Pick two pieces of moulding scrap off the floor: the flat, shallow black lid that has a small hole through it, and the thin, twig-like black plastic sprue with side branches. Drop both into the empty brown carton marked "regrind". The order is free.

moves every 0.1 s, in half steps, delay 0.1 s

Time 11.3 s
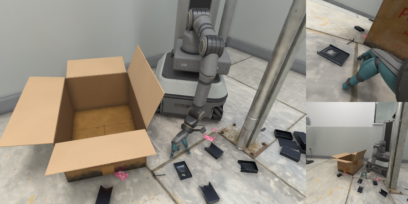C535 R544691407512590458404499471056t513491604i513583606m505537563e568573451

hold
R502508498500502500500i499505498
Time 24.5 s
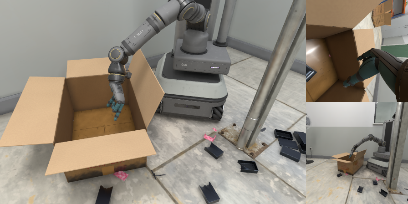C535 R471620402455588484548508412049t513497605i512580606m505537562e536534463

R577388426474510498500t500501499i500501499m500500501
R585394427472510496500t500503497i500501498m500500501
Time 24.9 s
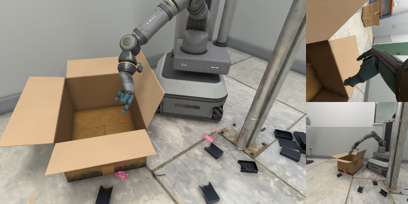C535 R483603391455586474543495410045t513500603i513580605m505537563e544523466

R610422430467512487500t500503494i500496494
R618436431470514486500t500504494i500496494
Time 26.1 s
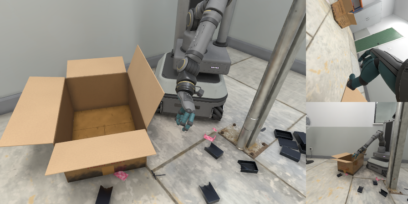C535 R532611366467585459515462409029t513511591i513568592m505537562e569526460

R504650488510528497500t501504499i501495500m500500501
R491652495513530496500t501505499i501495500m500500501
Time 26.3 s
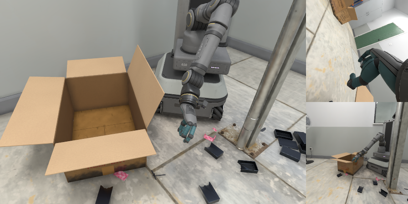C535 R534622364465586463508463408026t513513591i513565591m505537562e573534456

R480652501517528492500i501495500
R475652507520528489500t500503500i500495500
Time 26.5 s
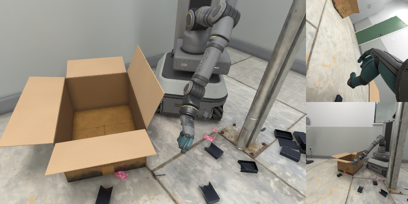C535 R533634364463587469500466406022t514515590i514563591m505537563e576544453

R470650514524528485500i500495500
R469646520527526481500t500502500i500497500
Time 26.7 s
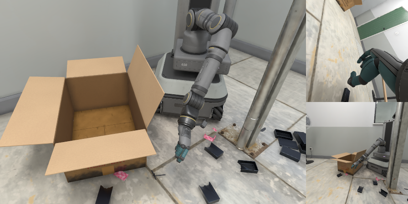C535 R530648365464591478490473404018t514517590i514559591m505537563e575558451

R470632524529524478500t500502500
R474614527528522475500t501504500
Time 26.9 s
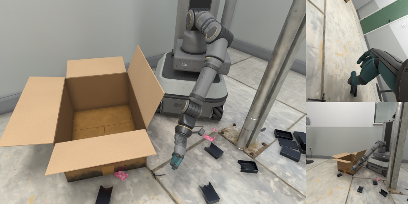C535 R528657366466593485484479404017t514518590i514558591m505537563e573563450

R479590523523518477500t500501500i500498500m500500499
R481568522519514480500t500501500i500499500
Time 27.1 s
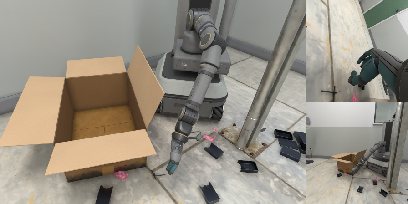C535 R527666368472596494477488403015t514520590i514557591m505537563e569570450

R486546516514510486500i500498500
R490530513512506489500t500501500i500501500
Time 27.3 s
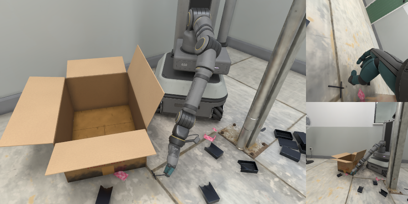C535 R525671370477597500473494404014t514520590i514556591m505537562e564575451

R495516507507504493500
R497508504t500501500
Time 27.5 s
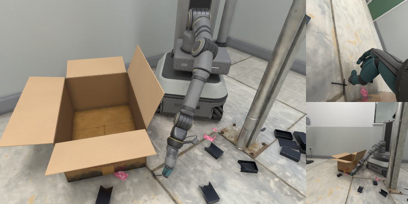C535 R525674371480598504471498404013t514521590i514557591m505537562e561578452

hold
hold
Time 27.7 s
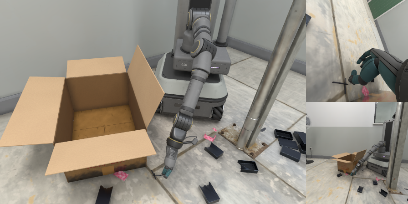C535 R525674371481598504471499404013t514521590i514557591m505537562e560578452

hold
hold
R499508506499498496500
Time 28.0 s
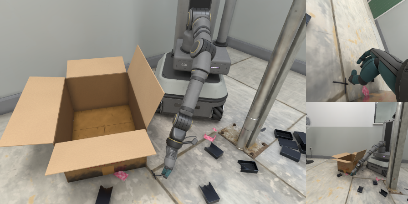C535 R525674372481598504471499404013t514522590i514557591m505537562e560578452

R497516510499494492500
R494530517498492486500
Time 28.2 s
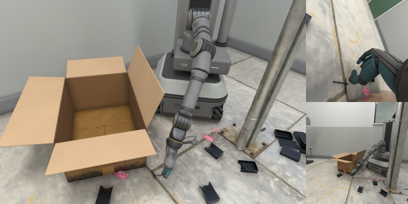C535 R525675372481598504471499404013t514522590i514557591m505537562e560578452

R491542523497488479500
R489562535495486475500
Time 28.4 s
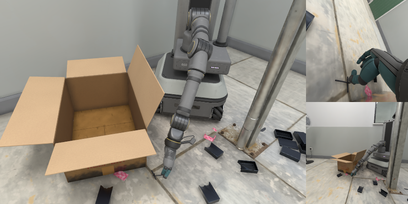C535 R524678374486599504474500403013t514522590i514557591m505537562e554578453

R486574541494484473500
R487572539493488479500
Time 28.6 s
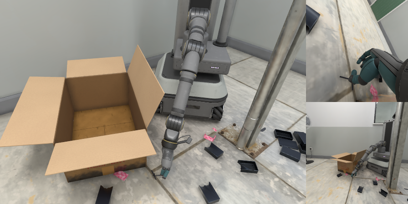C535 R524684377493600502478501402013t514522590i514557591m505537562e546581455

R486562530494492485500
R489548521
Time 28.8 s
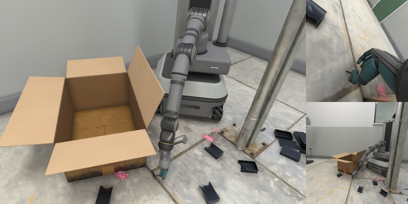C535 R523688379497600501481500402013t514522590i514557591m505537562e543584457

R492538515
R496528512
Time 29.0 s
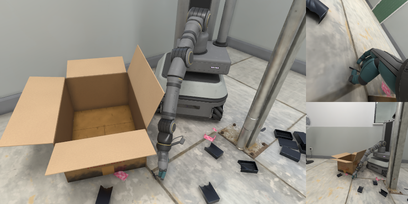C535 R522692381499600500482500402013t514522590i514557591m505537562e540590461

R497520508
hold
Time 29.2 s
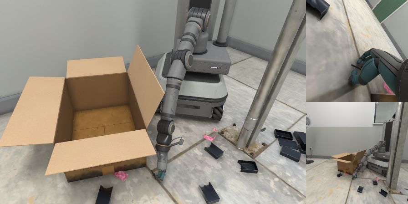C535 R522694381500600500482500402013t514522590i514557591m505537562e541594463

hold
hold
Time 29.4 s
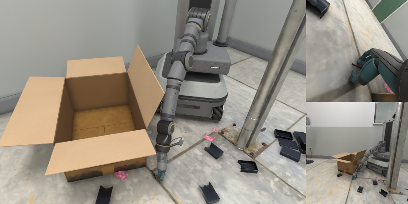C535 R522694381500600499482499402013t514521590i515557591m505537562e542596464

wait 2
R502500502t500500501i499501502
R502498502t501502500i500498501
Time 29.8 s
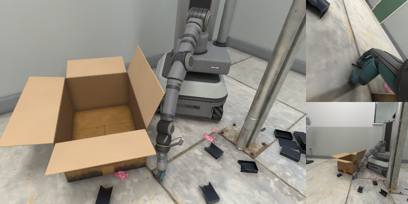C535 R522694381500600499482499402013t514521590i515557591m505537562e542596464

Rt500505500i500496501
Ri500495500
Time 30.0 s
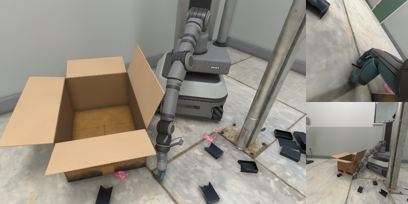C535 R522694381499600499482499402013t514522590i514557591m505537562e542595464

Rt500504500i500495500
Ri500495500
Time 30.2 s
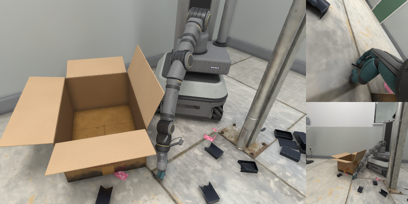C535 R522694382500600500482499402007t514525590i515554591m505537562e541595463

Ri500495500
Rt500501500i500495500
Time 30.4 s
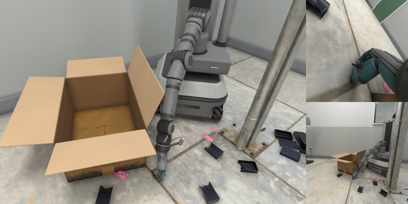C535 R522694382500600500482500402005t514527590i515551592m505537562e541594463

Rt500502500i500495500
Rt500503500i500495500
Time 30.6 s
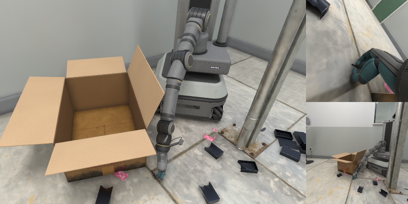C535 R522694382500600500482500402003t514527590i515548592m505537562e541594463

Rt500503500i501495500
Rt500504500i501496500
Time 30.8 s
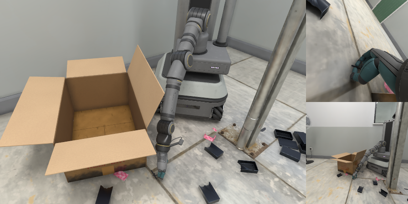C535 R522694382500600500482500402001t515528590i515547592m505537562e541594463

Rt500504500
Rt500504500i500498500
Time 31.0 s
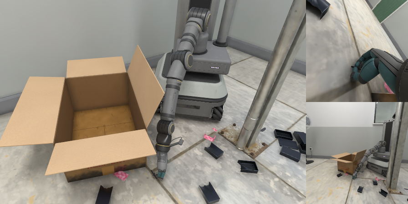C535 R522694382500600500482500402000t515530590i516544592m505537562e541594463

Rt500502500
Rt500501499i500498499
